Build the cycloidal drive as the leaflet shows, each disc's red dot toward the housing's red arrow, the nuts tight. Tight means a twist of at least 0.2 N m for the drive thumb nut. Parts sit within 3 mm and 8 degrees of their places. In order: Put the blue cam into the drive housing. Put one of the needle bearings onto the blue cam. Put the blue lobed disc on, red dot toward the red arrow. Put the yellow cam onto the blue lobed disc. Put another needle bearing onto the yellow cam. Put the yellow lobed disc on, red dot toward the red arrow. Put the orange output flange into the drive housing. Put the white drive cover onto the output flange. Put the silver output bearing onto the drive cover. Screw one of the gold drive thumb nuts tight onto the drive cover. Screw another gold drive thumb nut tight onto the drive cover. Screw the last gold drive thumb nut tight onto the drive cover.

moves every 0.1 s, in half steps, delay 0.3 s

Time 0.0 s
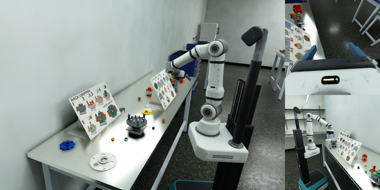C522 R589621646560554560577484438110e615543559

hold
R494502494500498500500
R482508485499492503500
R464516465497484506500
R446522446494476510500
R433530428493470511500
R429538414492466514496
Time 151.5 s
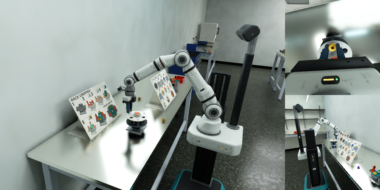C522 R483665577500600500544500590024e564562566

hold
hold
R500504500500544500500
R500504500500590500500
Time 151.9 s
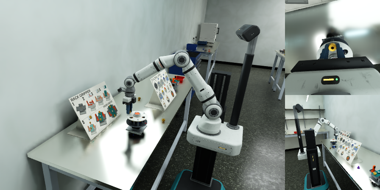C522 R483667577500600500544500590024e563562566

R500504500500610500500
R500504500500612502500
R500504500500614502500
R500504502498614502500
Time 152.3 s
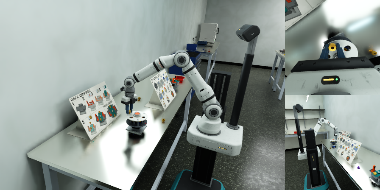C522 R483667576500600500576500565024e563562566

R502504502498612500500
R502504502498612500500
R502504502500614500500
R504504501500614500500
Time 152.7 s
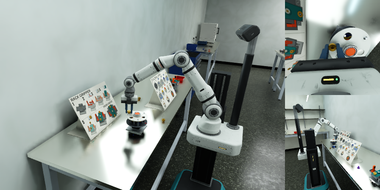C522 R483667576500600500599501488024e563562566

R504504501500612500500
R504504501500612500500
R504504499500614500500
R504504499500614500500
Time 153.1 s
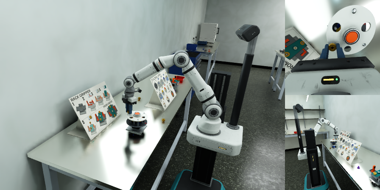C522 R482667577500600500559500419024e563563566

R506504499498612500500
R506504499498612502500
R506504497498614500500
R506504497498614500500
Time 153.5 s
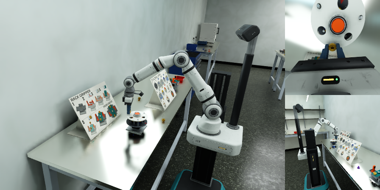C522 R482667577500600501481501402024e563563566

R506504497498612500500
R503502495498612500500
R503502495498614500500
R503502495498614500500
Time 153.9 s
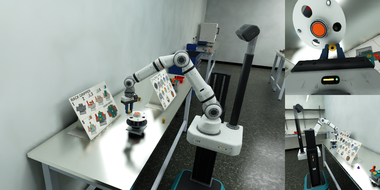C522 R483667577499600501415500447024e563562566

R503502495498612502500
R501502496498612502500
R501502496498612502500
R501502496498614502500
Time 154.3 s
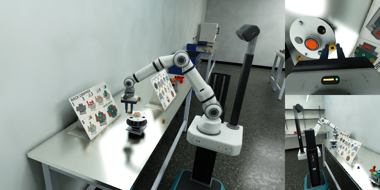C522 R483667577500600501403500526024e563563566

R499502496498614502500
R499502496498606502500
R500502498500566502500
R500502498500526500500
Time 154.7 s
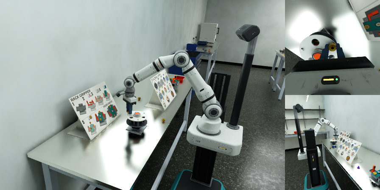C522 R483667577500600501453500588024e563563566

hold
hold
R500502498500500500511
hold
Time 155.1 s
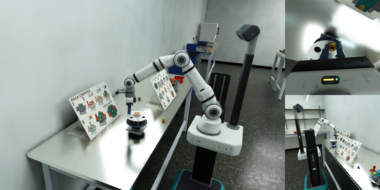C522 R483667577500600500491499600024e563562566

hold
hold
R500500500500492500500
R500500500500454500500
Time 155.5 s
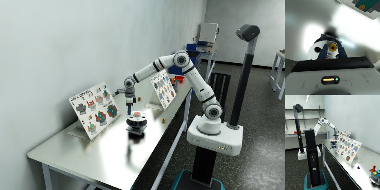C522 R483668576500600501491499600035e563563566

R500500500500414500500
R500498500500394500500
R500498500502388498500
R500498500502388498500
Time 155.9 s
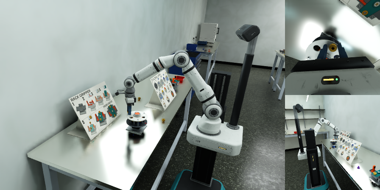C522 R483668576500600500469499595035e563563566

R500498500500388498500
R500498502500388500500
R500498502500388500500
R500500500500388498500
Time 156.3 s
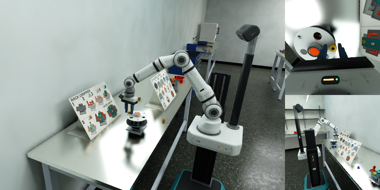C522 R483667576500600501410500543035e563563566

R500500500502388498500
R500500500502388500500
R500500498500388500500
R500500500500388498500
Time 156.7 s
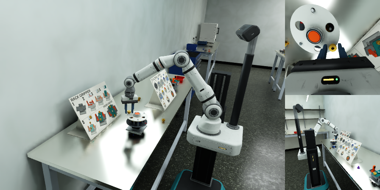C522 R483667577500600500407500463035e563562566

R500500500502388498500
R500500500502390500500
R500500500500390500500
R500500500500388498500
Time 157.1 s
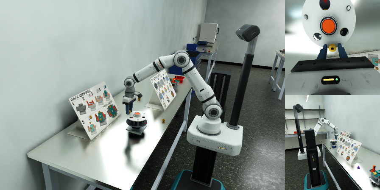C522 R483667577500600500465500407035e563562566

R500500500502388498500
R500498500502388500500
R500498500500388500500
R500500500500388498500
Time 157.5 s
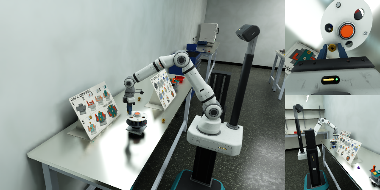C522 R483667577500600500544500410035e563562566

R500500500502388498500
R500500500502388500500
R502500500500388500500
R500500500500388500500
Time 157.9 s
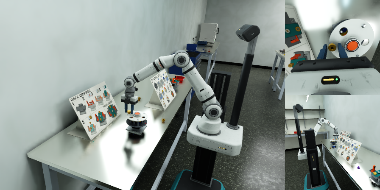C522 R483667577500600500596500471035e563563566

R500500500500388500500
R500500500502388498500
R500500502502396498500
R500500500500434500500
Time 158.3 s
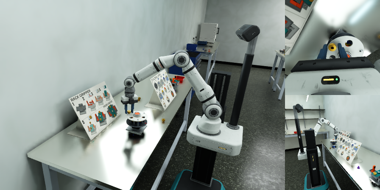C522 R483667576500600500586500551035e563562566

hold
hold
R500500500500500500465
hold
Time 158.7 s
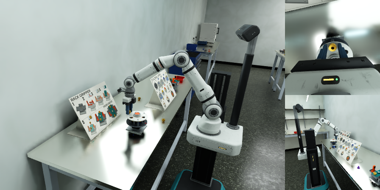C522 R483667577500600500542500591035e563562566

hold
hold
hold
hold
R500500500500508500500
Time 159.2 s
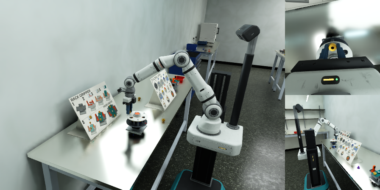C522 R483667577500600501542500591025e564562566

R500500500500546500500
R500500500500588500500
R500500500500608500500
R500500500498610502500
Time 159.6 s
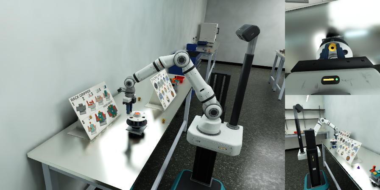C522 R483667577500600500544500590024e564562566

R500500502498612502500
R500500502500612502500
R502500502500612500500
R502500502498612502500
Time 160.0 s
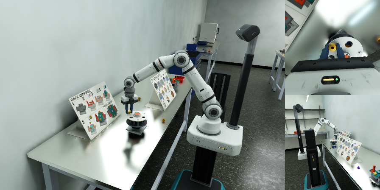C522 R483667576500600500592500539024e563562566

R502500502500612502500
R504500501500612500500
R504500501500612500500
R504500501500612500500
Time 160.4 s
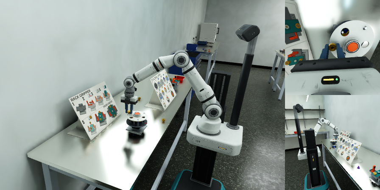C522 R483667576500600500591500459024e563563566

R504500499500612500500
R506500499500612500500
R506500499498612502500
R506500499498612502500
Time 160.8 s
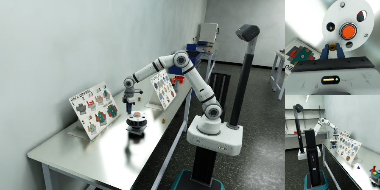C522 R482667577500600500532501405024e563563566

R506500497498612500500
R506500497498612498500
R506500497498612500500
R503500495498612500500
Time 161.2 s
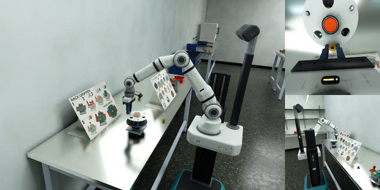C522 R482667577499600501453500412024e563562566

R503500495498612500500
R503500495498612502500
R503500495498612502500
R501500496498612502500
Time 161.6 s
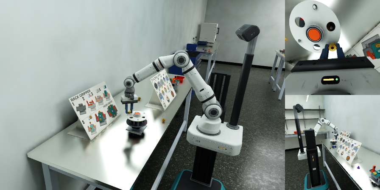C522 R483667577500600501403500475024e563563566

R501500496498612502500
R501500496498612502500
R499500496498612502500
R499500496500604502500
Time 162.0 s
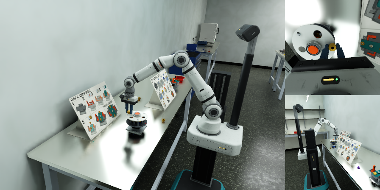C522 R483668577500600501416500554024e563563566

R500500498500566502500
hold
R500500498500504500500
hold
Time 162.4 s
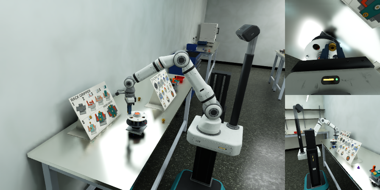C522 R483668577500600501480500598024e563563566

hold
R500500498500500500511
hold
hold
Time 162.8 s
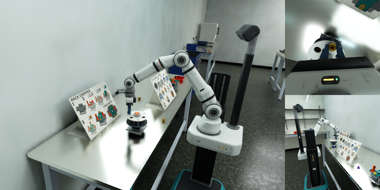C522 R483668577500600500492500600024e563563566

hold
R500498500500492500500
R500498500500454500500
R500500500500412500500
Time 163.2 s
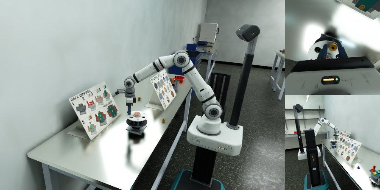C522 R483668576500600501492499600035e563563566

R500500500500392500500
R500500500500388498500
R500500500502388498500
R500500500502388500500
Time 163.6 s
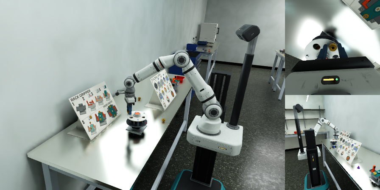C522 R483667576500600500460499592035e563562566

R500500500500388500500
R500500502500388498500
R500500502500390498500
R500500500500390500500
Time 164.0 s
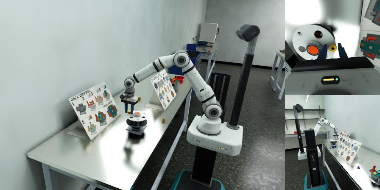C522 R483668576500600501406499533035e563562566

R500498500502388500500
R500500500502388500500
R500500498502388498500
R500500500500388498500
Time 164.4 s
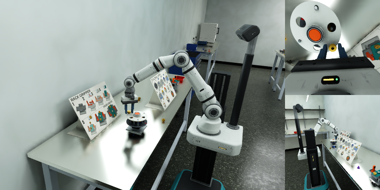C522 R483668577500600500411500454035e563562566

R500500500500388498500
R500500500500388500500
R500498500502388500500
R500498500502388500500
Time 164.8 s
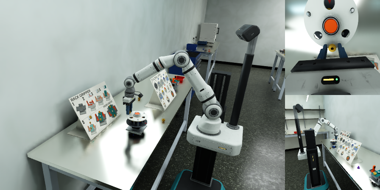C522 R483668576500600500474500403035e563563566

R500500500502388498500
R500500500500388498500
R500500500500388500500
R500500500500390500500
